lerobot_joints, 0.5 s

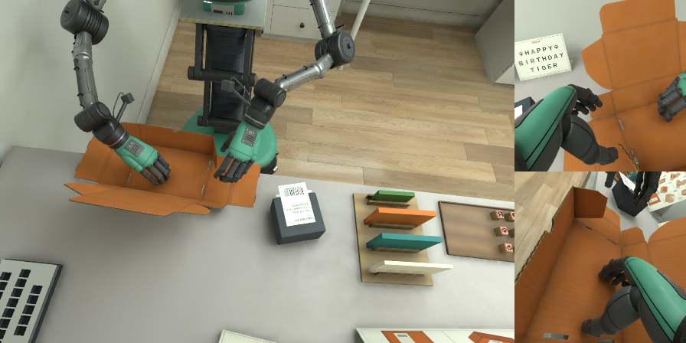R joints 56 32 -52 68 82 -66 -52, 573 -135 868, 2 -3 -100, 32 95 -2, 77, tips 15 1 124, 21 93 125, 4 93 125, -13 93 121, -27 93 108. L joints 39 34 -38 101 39 -57 50, 574 74 955, 10 -49 -87, -99 -1 -11, 73, tips 15 -3 124, 21 -90 126, 4 -91 125, -12 -92 122, -28 -93 108. Torso joints 299. Base. Camera 964 166 1689, -45 1 -89, -9 99 6
{"right_j1.pos": 56.2, "right_j2.pos": 31.5, "right_j3.pos": -52.4, "right_j4.pos": 68.3, "right_j5.pos": 81.6, "right_j6.pos": -66.0, "right_j7.pos": -51.8, "right_grip.pos": 80, "right_thumb_x.pos": 15.2, "right_thumb_y.pos": 1.1, "right_thumb_z.pos": 124.4, "right_index_x.pos": 20.8, "right_index_y.pos": 92.7, "right_index_z.pos": 124.9, "right_middle_x.pos": 4.0, "right_middle_y.pos": 92.9, "right_middle_z.pos": 124.8, "right_ring_x.pos": -12.5, "right_ring_y.pos": 93.1, "right_ring_z.pos": 121.2, "right_little_x.pos": -27.1, "right_little_y.pos": 92.7, "right_little_z.pos": 107.9, "left_j1.pos": 39.1, "left_j2.pos": 33.7, "left_j3.pos": -38.2, "left_j4.pos": 100.7, "left_j5.pos": 38.9, "left_j6.pos": -56.9, "left_j7.pos": 50.0, "left_grip.pos": 76, "left_thumb_x.pos": 15.0, "left_thumb_y.pos": -3.1, "left_thumb_z.pos": 124.1, "left_index_x.pos": 20.9, "left_index_y.pos": -90.4, "left_index_z.pos": 125.5, "left_middle_x.pos": 4.0, "left_middle_y.pos": -91.0, "left_middle_z.pos": 125.3, "left_ring_x.pos": -12.2, "left_ring_y.pos": -91.7, "left_ring_z.pos": 121.9, "left_little_x.pos": -27.9, "left_little_y.pos": -93.0, "left_little_z.pos": 107.8, "t1.pos": 298.8, "forward.pos": 0.0, "left.pos": 0.0, "turn_left.pos": 0.0}

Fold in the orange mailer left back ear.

{"right_j1.pos": 56.9, "right_j2.pos": 29.7, "right_j3.pos": -54.1, "right_j4.pos": 65.1, "right_j5.pos": 80.1, "right_j6.pos": -66.9, "right_j7.pos": -51.8, "right_grip.pos": 87, "right_thumb_x.pos": 15.2, "right_thumb_y.pos": 1.3, "right_thumb_z.pos": 124.0, "right_index_x.pos": 20.8, "right_index_y.pos": 92.5, "right_index_z.pos": 125.9, "right_middle_x.pos": 3.1, "right_middle_y.pos": 105.8, "right_middle_z.pos": 126.5, "right_ring_x.pos": -12.4, "right_ring_y.pos": 93.1, "right_ring_z.pos": 121.2, "right_little_x.pos": -27.2, "right_little_y.pos": 94.4, "right_little_z.pos": 107.9, "left_j1.pos": 48.4, "left_j2.pos": 29.7, "left_j3.pos": -37.9, "left_j4.pos": 75.5, "left_j5.pos": 58.8, "left_j6.pos": -54.8, "left_j7.pos": 28.2, "left_grip.pos": 75, "left_thumb_x.pos": 14.8, "left_thumb_y.pos": -3.1, "left_thumb_z.pos": 124.0, "left_index_x.pos": 20.9, "left_index_y.pos": -90.9, "left_index_z.pos": 125.5, "left_middle_x.pos": 4.0, "left_middle_y.pos": -90.6, "left_middle_z.pos": 125.2, "left_ring_x.pos": -12.2, "left_ring_y.pos": -91.9, "left_ring_z.pos": 122.0, "left_little_x.pos": -27.7, "left_little_y.pos": -93.6, "left_little_z.pos": 107.3, "t1.pos": 298.1, "forward.pos": -0.1, "left.pos": 0.0, "turn_left.pos": 0.0}
